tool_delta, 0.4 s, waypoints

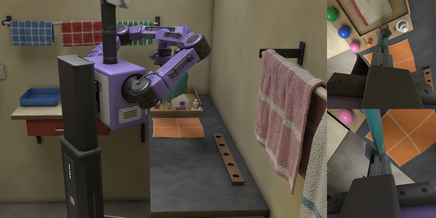R 10 505 1830, 0 100 0, 84 0 -55, 2. L 112 505 1985, 0 100 0, 84 0 -55, 2. Base. Camera 735, 0 34 94, 100 -1 0

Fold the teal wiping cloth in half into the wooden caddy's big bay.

R499500499500501501498 L499501500501500500498 B515501568
